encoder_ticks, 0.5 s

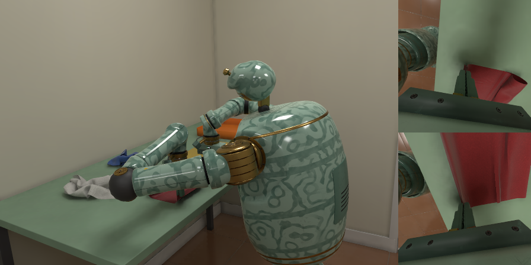R joints 115 38 -97 129 127 -103 32, 400 -126 41, 1 -1 -100, 100 0 1, 2. L joints 92 33 -73 128 136 -132 51, 398 111 40, -1 1 -100, 100 0 -1, 2. Torso joints 204. Base. Camera -292 1060 548, 52 -82 -24, -85 -52 -5
3352,2480,946,3516,3497,878,2417,2,3090,2428,1219,3500,3598,545,2624,2,204,0,0,2048

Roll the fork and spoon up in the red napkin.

3408,2471,967,3432,3591,835,2361,0,3162,2413,1239,3413,3683,510,2593,0,205,0,0,2048
